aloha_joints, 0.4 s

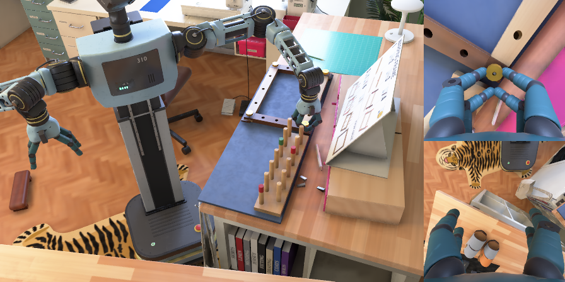R joints 115 69 -86 110 109 -111 -45, 401 -299 1218, 0 0 -100, 0 100 0, 112, tips 19 -66 131, 19 66 131, -19 66 131, -19 -66 131. L joints 53 97 -70 93 -87 73 75, 363 559 968, 0 0 -100, 21 98 0, 21, tips 19 19 131, 19 -19 131, -19 -6 126, -19 6 126. Torso joints 767. Base. Camera 1396 -96 2049, -70 19 -69, 34 94 -9
[0.925, 1.686, -1.221, 1.621, -1.517, 1.275, 1.302, 0.19, 0.019, 0.019, 0.131, 0.019, -0.019, 0.131, -0.019, -0.006, 0.126, -0.019, 0.006, 0.126, 2.000, 1.199, -1.507, 1.925, 1.895, -1.946, -0.777, 1.00, 0.019, -0.066, 0.131, 0.019, 0.066, 0.131, -0.019, 0.066, 0.131, -0.019, -0.066, 0.131, 0.767, 0.000, 0.000, 0.000]

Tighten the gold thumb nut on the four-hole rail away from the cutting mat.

[0.919, 1.746, -1.242, 1.723, -1.513, 1.242, 0.248, 0.06, 0.019, 0.010, 0.128, 0.019, -0.005, 0.126, -0.019, -0.008, 0.126, -0.019, 0.008, 0.126, 2.001, 1.200, -1.507, 1.926, 1.895, -1.946, -0.777, 1.00, 0.019, -0.066, 0.131, 0.019, 0.066, 0.131, -0.019, 0.066, 0.131, -0.019, -0.066, 0.131, 0.767, 0.000, 0.000, 0.000]
